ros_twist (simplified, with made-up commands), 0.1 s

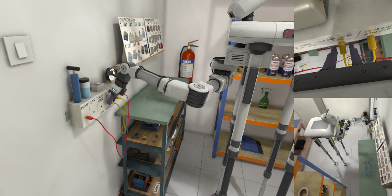R 783 321 975, 48 5 -87, 9 -100 0, 31. Base. Camera 212 1122 1392, 37 -85 -38, -91 -41 1

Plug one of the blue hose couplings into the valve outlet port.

twist: {linear: {x: -0.078, y: -0.020, z: 0.109}, angular: {x: 0.00, y: 0.00, z: 0.09}}
gripper: {position: 0.045}
cmd_vel: {linear: {x: 0.000, y: 0.000}, angular: {z: 0.00}}
